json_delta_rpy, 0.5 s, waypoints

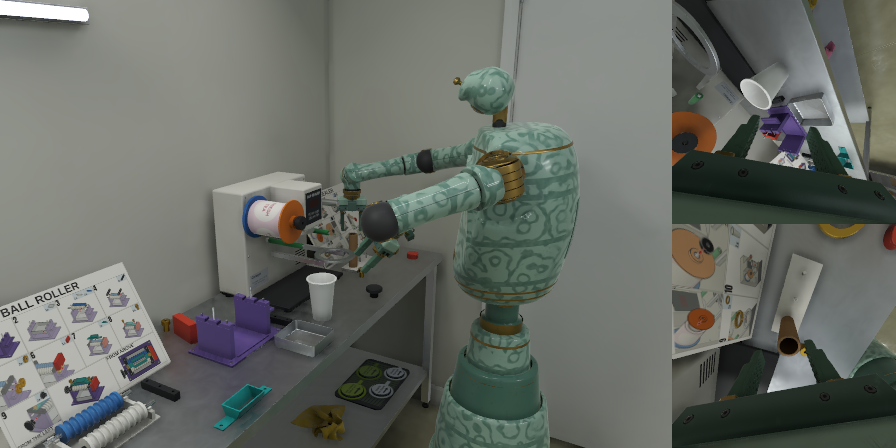R 552 -375 932, 1 1 -100, -97 -26 -1, 56. L 408 119 988, 64 -1 -77, -43 83 -36, 66. Base. Camera 120 1532 1520, 24 -93 -28, -97 -25 -1

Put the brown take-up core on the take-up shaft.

{"right": {"position": {"x": -7.2, "y": 1.4, "z": -17.5}, "rotation": {"roll": -0.5, "pitch": -0.1, "yaw": 0.0}, "grip": 0.46}, "base": {"forward": -0.1, "left": -0.2, "turn_left": 0.0}}
